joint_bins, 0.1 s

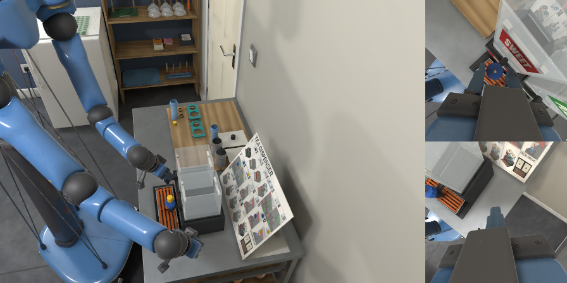R joints 23 44 48 35 -91 -87, 684 -333 200, 24 52 -82, 91 -42 0, 0. L joints -43 25 78 -31 -106 93, 506 -36 170, 27 42 -87, 85 -53 0, 44. Torso joints 780. Base. Camera 785 -861 1194, -8 71 -70, 99 14 3

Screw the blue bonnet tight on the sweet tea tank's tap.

128 128 129 128 128 128 0 130 136 114 132 122 151 79 128 128 128 128
